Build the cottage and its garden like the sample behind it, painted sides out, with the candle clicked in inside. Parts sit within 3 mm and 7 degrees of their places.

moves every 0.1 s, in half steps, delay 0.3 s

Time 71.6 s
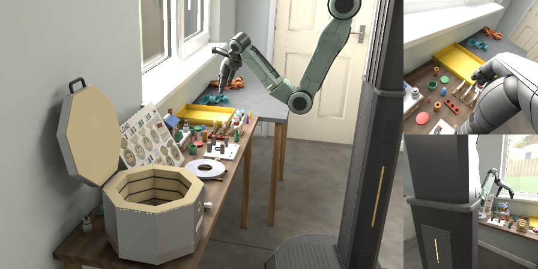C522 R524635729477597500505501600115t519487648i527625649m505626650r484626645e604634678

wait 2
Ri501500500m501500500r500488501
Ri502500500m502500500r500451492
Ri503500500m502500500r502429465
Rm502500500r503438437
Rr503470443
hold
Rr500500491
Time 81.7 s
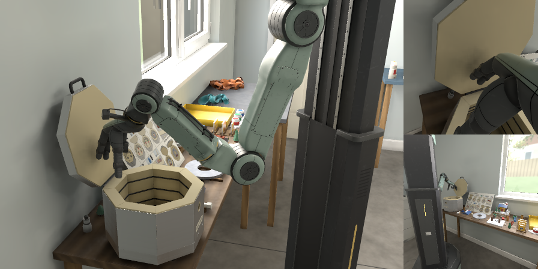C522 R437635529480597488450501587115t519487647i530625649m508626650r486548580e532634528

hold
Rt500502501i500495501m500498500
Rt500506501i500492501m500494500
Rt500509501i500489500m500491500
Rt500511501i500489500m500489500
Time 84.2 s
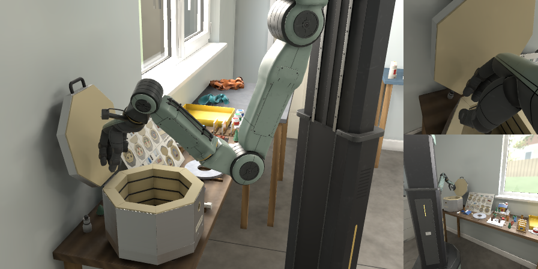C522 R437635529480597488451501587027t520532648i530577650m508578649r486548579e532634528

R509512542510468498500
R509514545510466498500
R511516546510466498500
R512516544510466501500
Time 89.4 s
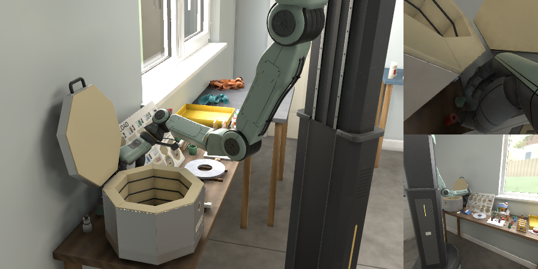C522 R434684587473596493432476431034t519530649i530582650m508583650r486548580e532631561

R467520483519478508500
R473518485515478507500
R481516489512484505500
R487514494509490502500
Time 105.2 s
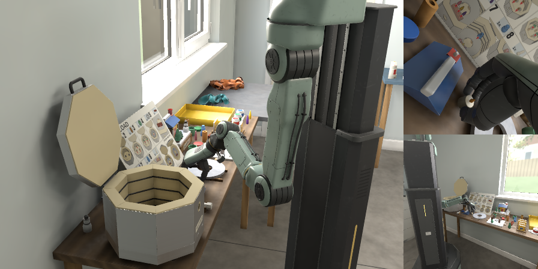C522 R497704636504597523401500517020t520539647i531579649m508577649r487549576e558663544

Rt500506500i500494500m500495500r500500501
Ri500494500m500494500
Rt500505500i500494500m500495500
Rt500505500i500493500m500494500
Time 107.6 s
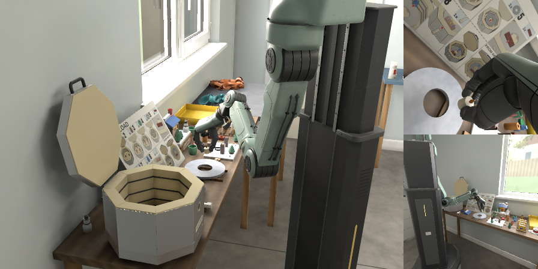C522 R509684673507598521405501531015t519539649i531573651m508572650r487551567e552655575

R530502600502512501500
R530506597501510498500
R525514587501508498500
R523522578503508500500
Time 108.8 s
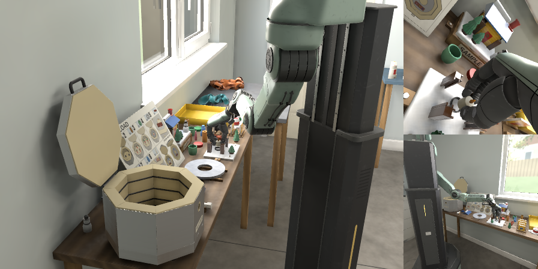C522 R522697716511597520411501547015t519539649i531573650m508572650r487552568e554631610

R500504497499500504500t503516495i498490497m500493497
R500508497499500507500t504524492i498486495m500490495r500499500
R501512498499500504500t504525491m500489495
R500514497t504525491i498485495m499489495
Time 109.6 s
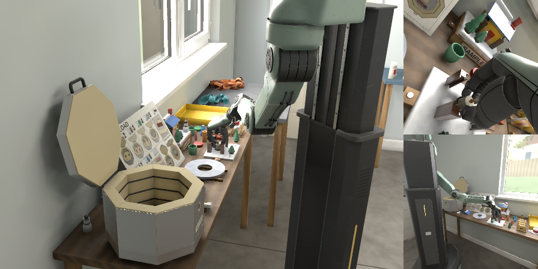C522 R522700715508598519412498547014t519539648i532572650m508572649r487551568e554631610

R500528497
hold
R500518497
R500508497
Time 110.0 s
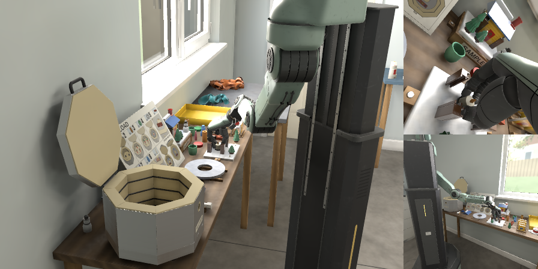C522 R522700716507598520412497547013t518539648i532572650m507571649r487551568e554630611

R500502497
R500496497
R500496497
Rt503525491r500501500
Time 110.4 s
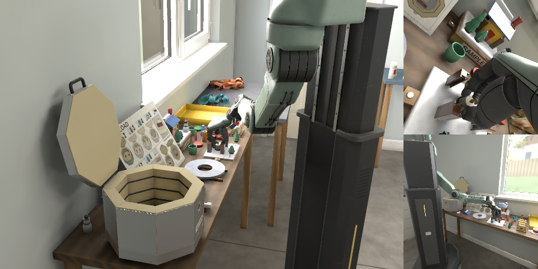C522 R522700716507598519412497547013t518539648i532572650m507571649r487551568e555631611

hold
hold
R500492500497500503500
R502486501496500505500t503518495i497490497m500492497
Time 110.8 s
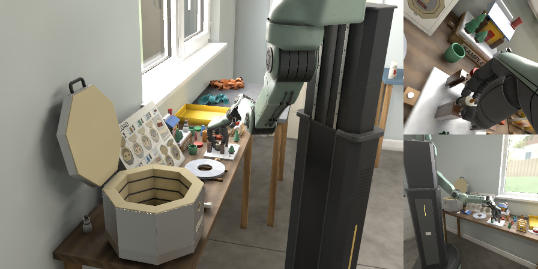C522 R522700715507598519412498547013t518539648i532572650m507572649r487552567e555631610

R502490501497500503500
R502496501
hold
hold
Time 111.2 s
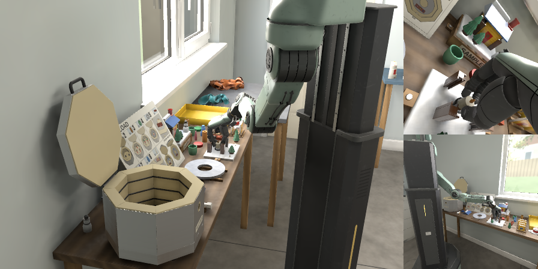C522 R522698716505598517412497547014t518539648i532572650m508572649r487552568e555630611

R500506500
R501510498t504519494i498489496m500491496
R500514497
R500516500
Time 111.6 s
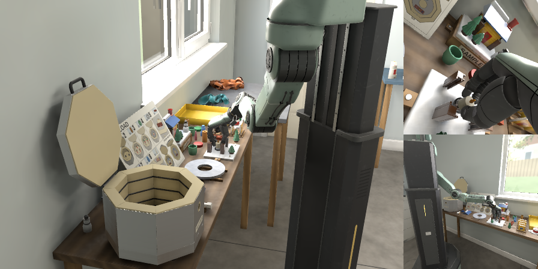C522 R522698716505598517412497547014t518539648i531572651m508572650r487552568e555630611

R500518500t503521493i498488496
R500522497t504524492i497487496m499490496
R500530497t504526490i497486495m499488495
R500536497497500500500t504528490i497485495
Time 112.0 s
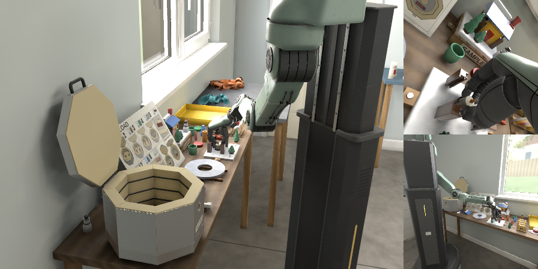C522 R522700716505598517412496547014t518539648i531572650m508572649r487552568e555629612

hold
hold
R500520497
R500508497
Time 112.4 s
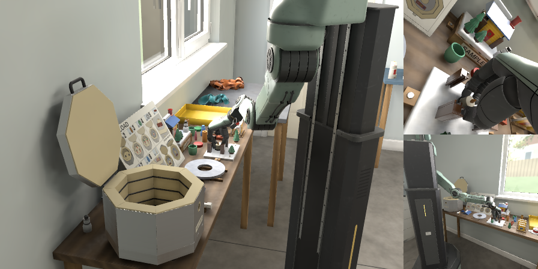C522 R522701716504598518412496547013t518539648i531571650m507571649r487552568e555628613

R500500497
R501494498
R501494498
Rt504524492i497486495m500489495
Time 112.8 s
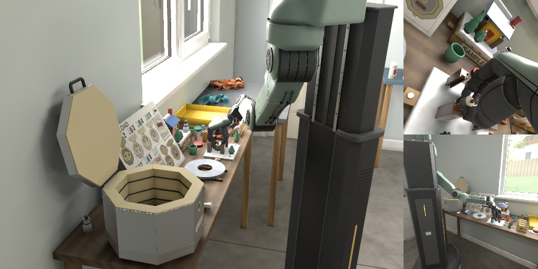C522 R522701716505598517412496547013t518539648i532572650m507571649r487552568e555629612

Rt504527490i497485494m500487494
hold
Rt503521493i497488496m500490496
Rt501507498i499496499m500497499
Rt500499500i500501500m499500500
Rm500501500
Rt500499500i500501500
Rm500501500
Rt500497500i499503500m500502499
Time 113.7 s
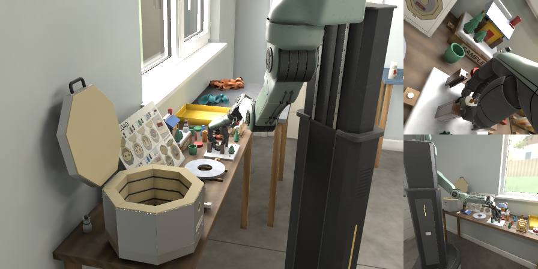C522 R522700716505598517412497547015t518539649i532573651m508573650r487552568e555629612

Rt501494500i499508499m500507499r500498503
Rt501494500m500508499r500497507
Rt501497500i499504500m500504500r500497508
Rt501499500r500498508
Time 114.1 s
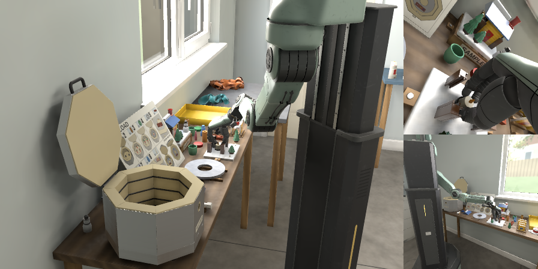C522 R522700716505598517412496547020t518536649i532576651m508575650r487552568e555629612

Ri500499500
Rr500500504
hold
hold
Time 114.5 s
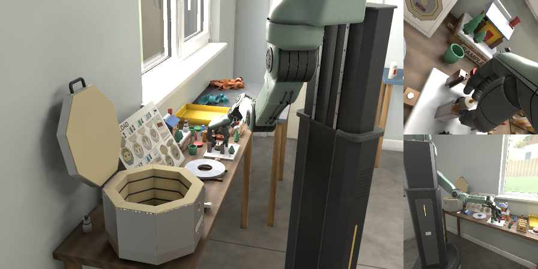C522 R522700716505598517412497547030t519532649i531581650m508581650r487548577e555629612

R500494500
R500482500e500484500
R500468500e500466500
R500462500e499460502
R500472497e500470500
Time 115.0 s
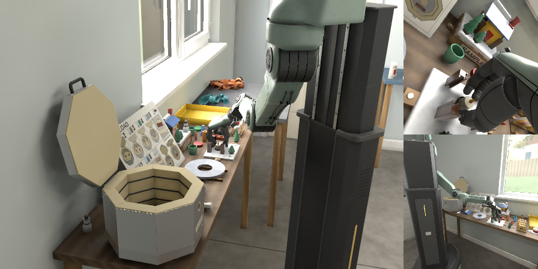C522 R522699716505598517412497547030t519532649i531581650m508580650r487549580e555629612

hold
hold
hold
hold
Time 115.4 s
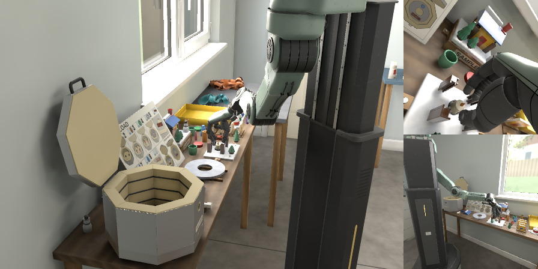C522 R522692715505598517412496547030t519532649i531581650m508580650r487549580e555622612

R500498500
R500494500
R498478496
R495462488
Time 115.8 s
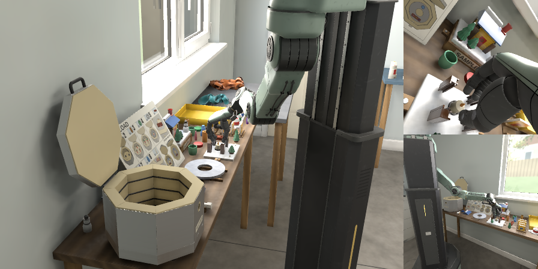C522 R522692715505599517412497547030t519532649i531581650m508580650r487549580e555622612

R487454473500502500500
R480456456500504503500
R476460448500506503500
R471466438500506503500
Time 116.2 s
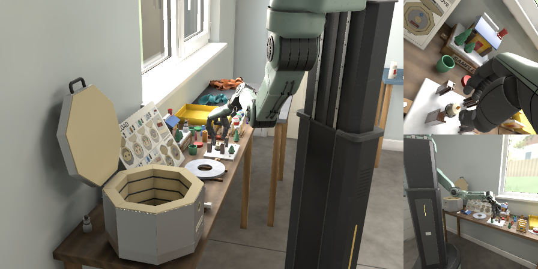C522 R521686714505598517412496547030t519532649i531581650m508580650r487549580e555624609

R466472429500508503500
R461476416502508504500
R459476410502508504500
R456478404500508506500
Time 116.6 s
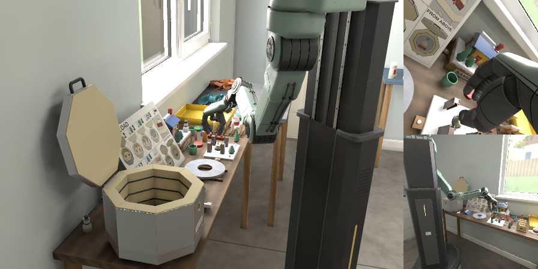C522 R515678701504598518414494551030t519532649i531581650m508580650r487549580e553635598

R456478404500508506500
R456480404500508506500
R454480406502510504500
R456482404502510504500
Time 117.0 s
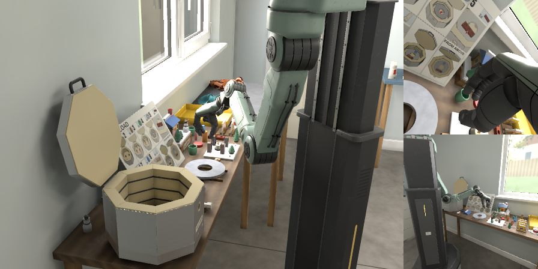C522 R506672681501598520418490556030t519532649i531581650m508580650r487549580e552645580

R456482404500508506500
R456482404500508506500
R456480404502508504500
R454480406502508504500
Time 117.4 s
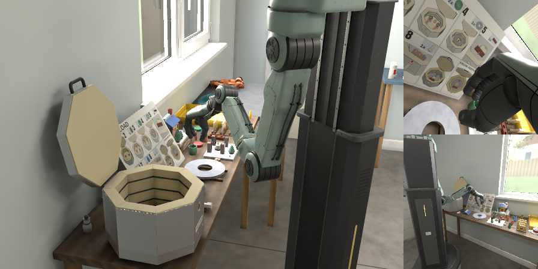C522 R496668660499598522423486562030t519532649i531581650m508580650r487549580e551652563

R454482406502508504500
R457482405502508504500
R457482405502508504500
R457482408502508504500
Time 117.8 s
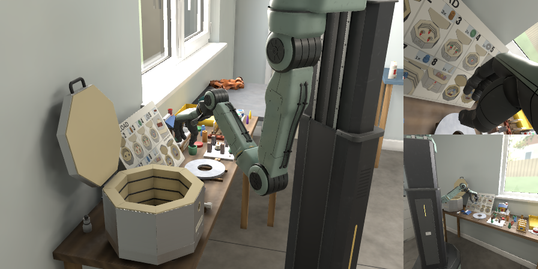C522 R486663639498597524427482566030t519532649i531581650m508580650r487549580e554655548

R458482411502508504500
R459482415502508504500
R461486416502506504500
R460486418502506504500
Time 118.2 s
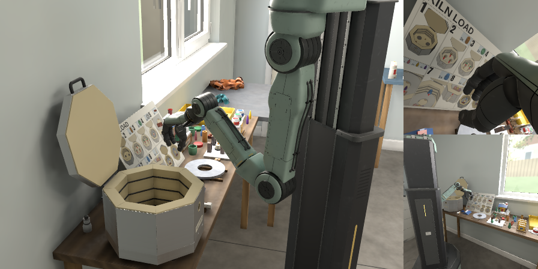C522 R477659619496596527433478571030t519532649i531581650m508580650r487549580e558656539

R461486419502506504500
R461486419503508503500
R461488416503508503500
R459490415502506504500
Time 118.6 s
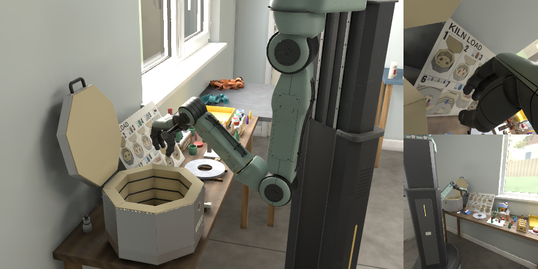C522 R468655600495595529438474574030t519532649i531581650m508580650r487549580e560656537

R458492411502506504500
R456492407503508503500
R454494403503508503500
R453496402503508503500
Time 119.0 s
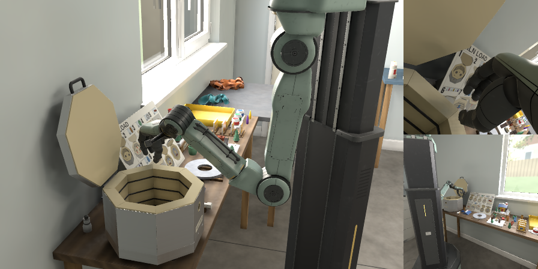C522 R459653582494594533443470577030t519532649i531581650m508580650r487549580e556656537

R454496403503508503500
R453496404503508503500
R453500404504510501500
R453504404506510502500
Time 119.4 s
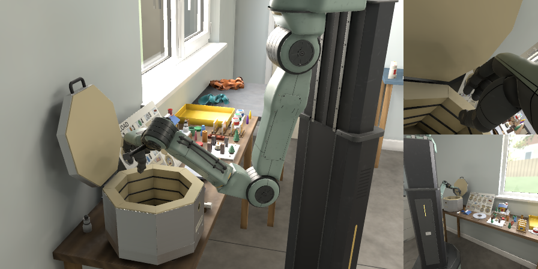C522 R449651560493593537450465579030t519532649i531581650m508580650r487549580e545655533

R454508406506508502500
R456514410506506502500
R462524425504506501500
R466534442504504501500
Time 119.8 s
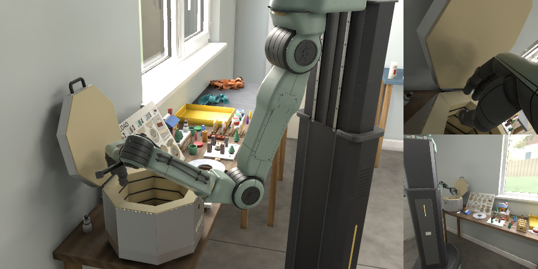C522 R439651539494591542457460581030t519532649i531581650m508580650r487549580e532651524

R464548456506502500500
R460562463505502497500
R454566477505502494500
R448564490504502493500
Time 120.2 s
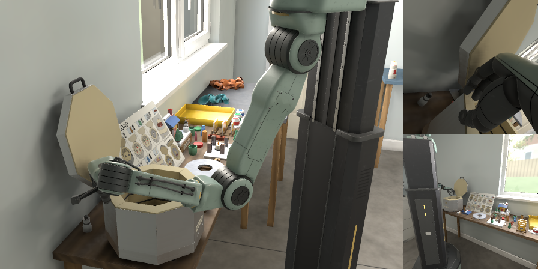C522 R431657524495588547460455580030t519532649i531581650m508580650r487549580e522646515

R446558501501502493500
R448550511499500492500
R451544514499500492500
R460536510500500494500
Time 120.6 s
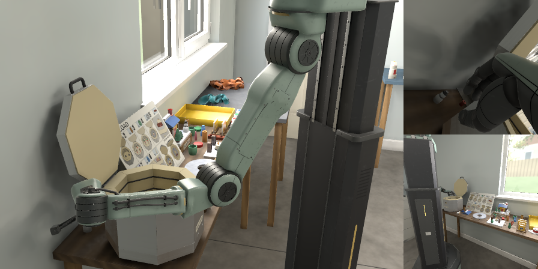C522 R421672520501586551460453579030t519532649i531581650m508580650r487549580e513640509

R468526510498498496500
R482514506
R495504503500500500500
hold
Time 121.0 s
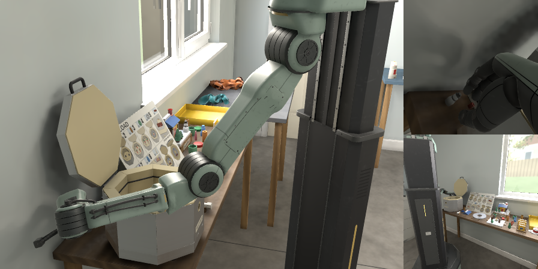C522 R411681522506585552458455579030t519532649i531581650m508580650r487549580e502631507

hold
R494508519499504502500
R488516542496510502500
R482524567495516503500
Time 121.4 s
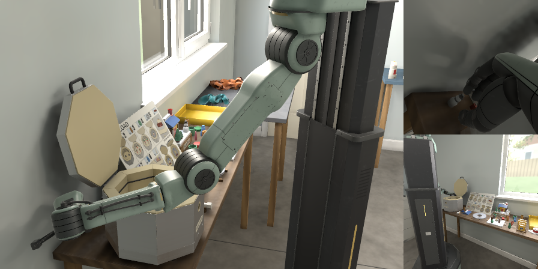C522 R410682523507585552458455579030t519532649i531581650m508580650r487549580e499629506

R481530584493520505500
R484532589490522505500
R491528582488520508500
R497520558489516509500
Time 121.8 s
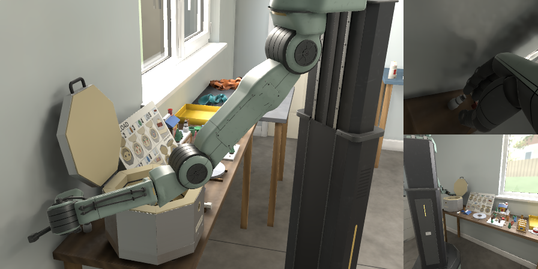C522 R407686534510587549466457584030t519532649i531581650m508580650r487549580e495627509

R503512537492510506500
R501504517496504505500
hold
hold
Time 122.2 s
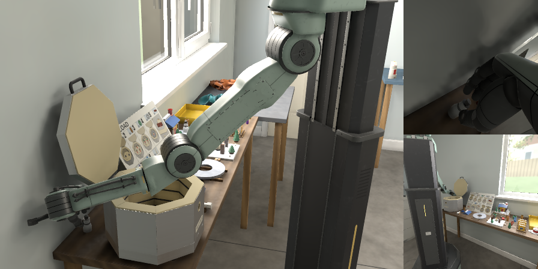C522 R405692549511591540480462591030t519532649i531581650m508580650r487549580e488623517

hold
R501504511497502503500
R502508523492506506500
R505512525488508508500
R506516521488506508500
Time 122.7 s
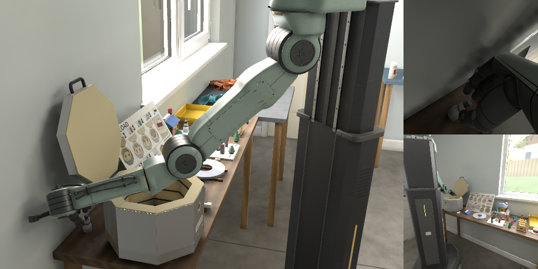C522 R405692550510591539482463591030t519532649i531581650m508580650r487549580e489624519

R510520513488506508500
R509518508489506507500
R509516505490506505500
R505512504492504503500
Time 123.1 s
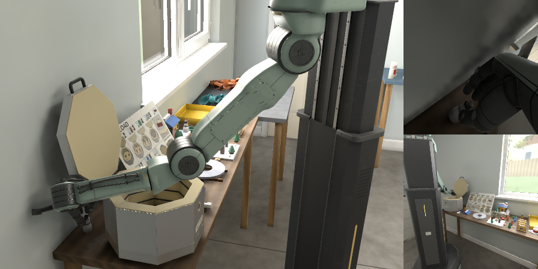C522 R406695554507595531488470594030t519532649i531581650m508580650r487549580e492628523

R503508503
hold
hold
hold
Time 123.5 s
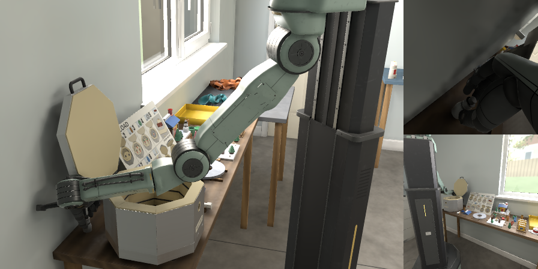C522 R408699555504597524493476597030t519532649i531581650m508580650r487549580e494630525

Rt500504500i500496500m501497500
Rt500505500i500495500m501495500
Rt500505500i500495500
Rt500504500i500495500m500495500
Rt500504500i500495500m500495500
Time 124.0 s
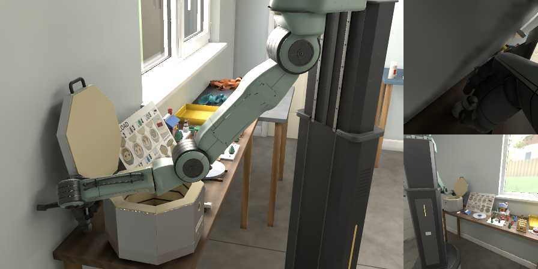C522 R408699555504597524493477597029t519532649i531580650m508580650r487549580e494631525

Rt500504500i500495500m500495500
Rt500504500i500494500m500495500
Rt500499500i499494500m499500500
Rt500503499i499499499m499498499
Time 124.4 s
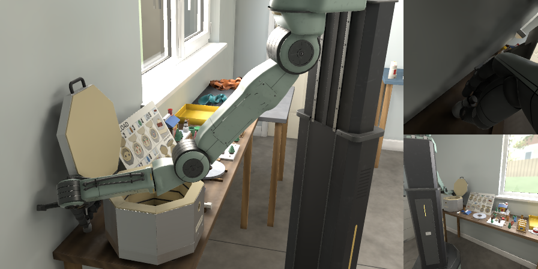C522 R408699555504597524493477597017t520538649i531573650m508574650r487549580e494630525

Rt501507498i499499499m500497499r500500498
Rt501510497i499499498m500496498r500500496
Rt501509498i499497499
R501496493502500501500r500500496
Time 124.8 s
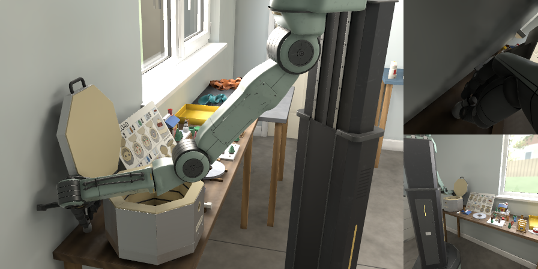C522 R408699555504597524493477597014t519537649i531569651m508572650r487549580e494630525

R503490479504498501500t500507498i500496499r500500497
R507484458510496501500r500500497
R511480441516494500500r500501497
R516470429517492502500
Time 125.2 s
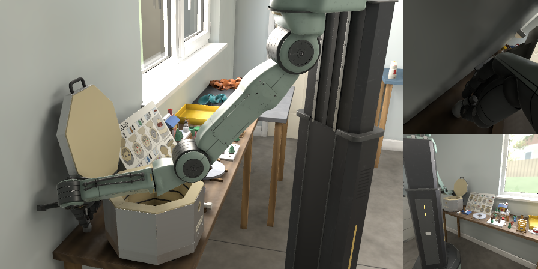C522 R408699555504597524493476597012t520540649i530571650m508571650r487549576e495631525

R520460425517490502500r500501497
R527450426516488503500
R533440428514488502500t500509498i499496499m500496499r500501497
R538430435513486503500t500510497m500495498
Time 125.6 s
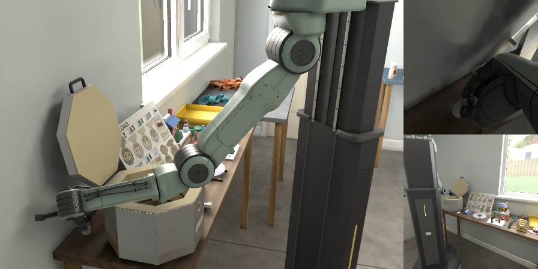C522 R410694543502594534489467594012t520540648i531570650m508571650r487549572e498632518

R540426444512486505500i499495498r500501498
R542426457510486503500r500501499
R543424468507486504500
R541422485505486504500i499496499
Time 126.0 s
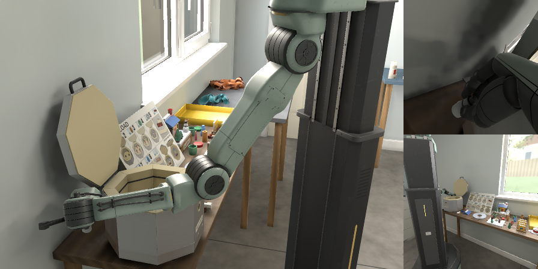C522 R416681528495590544481456588012t520540648i531570650m508572650r487550569e508637512

R537418503502484501500
R531420522500484500500
R527428542498484496500
R529440562497484492500
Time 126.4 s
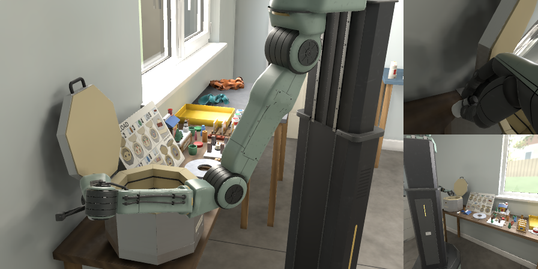C522 R425664521487587547473451583012t519540648i531570649m508571650r487551568e519644512

R534454580499482489500
R539466589499482486500
R541474593499484486500
R543478592499486486500
